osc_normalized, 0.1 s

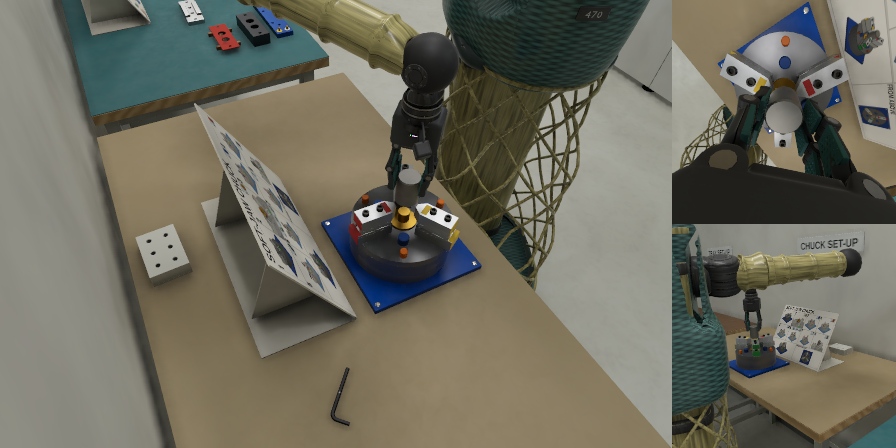R 473 -359 207, 1 0 -100, -33 -94 0, 43. Base. Camera 1119 -499 832, -65 1 -76, 0 100 1

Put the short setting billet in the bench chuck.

[0.001, 0.000, -0.013, 0.000, 0.000, 0.000, 0.40, 0.000, 0.000, 0.000]
